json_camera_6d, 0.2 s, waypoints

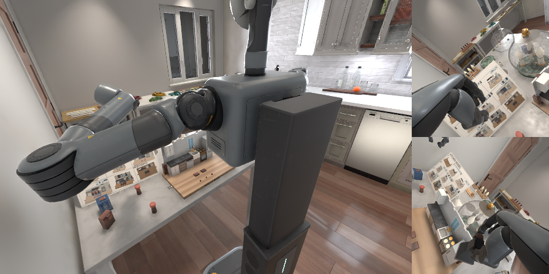R 23 -122 1023, 4 89 46, -92 -15 36, 14, tips 17 25 123, 25 66 125, 6 45 64, -14 43 57. L -373 -17 781, 3 89 46, 49 39 -78, 18, tips 17 -30 123, 25 -64 125, 6 -64 124, -13 -40 67. Base. Camera 1524, -5 -89 -45
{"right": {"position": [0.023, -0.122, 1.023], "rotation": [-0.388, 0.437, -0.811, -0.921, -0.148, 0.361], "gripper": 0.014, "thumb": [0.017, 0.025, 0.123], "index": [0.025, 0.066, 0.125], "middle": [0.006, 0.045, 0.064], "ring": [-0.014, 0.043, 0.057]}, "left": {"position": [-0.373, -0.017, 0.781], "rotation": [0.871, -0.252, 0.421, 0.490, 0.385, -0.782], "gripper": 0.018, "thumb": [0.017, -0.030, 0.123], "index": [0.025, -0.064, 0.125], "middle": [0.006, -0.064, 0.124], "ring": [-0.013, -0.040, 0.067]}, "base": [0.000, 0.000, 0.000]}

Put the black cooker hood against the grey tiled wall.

{"right": {"position": [0.007, -0.115, 1.021], "rotation": [-0.535, 0.405, -0.741, -0.844, -0.224, 0.487], "gripper": 0.000, "thumb": [0.021, 0.042, 0.119], "index": [0.024, 0.052, 0.120], "middle": [0.006, 0.045, 0.064], "ring": [-0.013, 0.042, 0.057]}, "left": {"position": [-0.373, -0.017, 0.781], "rotation": [0.871, -0.253, 0.421, 0.489, 0.385, -0.782], "gripper": 0.018, "thumb": [0.017, -0.030, 0.123], "index": [0.025, -0.065, 0.124], "middle": [0.006, -0.064, 0.124], "ring": [-0.013, -0.040, 0.066]}, "base": [0.000, 0.000, 0.000]}
